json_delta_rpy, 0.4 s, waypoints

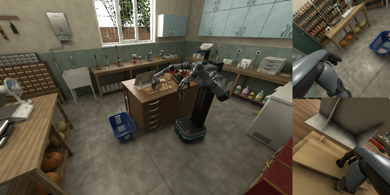R 554 -459 36, 1 -2 -100, 2 -100 2, 27, tips 17 16 124, 26 76 125, 6 44 75, -13 40 67. L 519 314 409, 0 0 -100, -100 0 0, 96, tips 17 13 122, 29 -106 123, 6 -107 125, -18 -107 121. Base. Camera 1110 1101 895, -22 -82 -53, -96 28 -2

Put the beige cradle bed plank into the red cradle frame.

{"right": {"position": {"x": 0.1, "y": -0.2, "z": 0.2}, "rotation": {"roll": -0.6, "pitch": -0.3, "yaw": 0.5}, "grip": 0.00, "thumb": {"thumb_x": 0.4, "thumb_y": 14.4, "thumb_z": -1.8}, "index": {"index_x": -1.1, "index_y": -12.9, "index_z": -1.7}, "middle": {"middle_x": 0.0, "middle_y": 0.5, "middle_z": -0.3}, "ring": {"ring_x": -0.1, "ring_y": 0.0, "ring_z": -0.2}}, "left": {"position": {"x": 0.1, "y": 0.1, "z": -0.1}}}
